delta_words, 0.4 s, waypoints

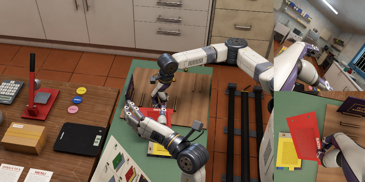R 84 1174 1055, 38 78 -50, -69 60 40, 0, tips 20 60 115, 23 71 125, 4 65 123, -10 40 66, -21 39 60. L -2 817 748, -19 11 98, 93 34 14, 96, tips 15 12 123, 21 -106 124, 4 -106 125, -13 -107 122, -28 -104 102. Base. Camera 1304, -3 71 71, 100 4 0

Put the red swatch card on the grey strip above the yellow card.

R right 10 down 18 near 75 tipnear 17 cw 11 tipright 17t499512492i499488497m500492496r500500499l500500500 L right 0 B500500500
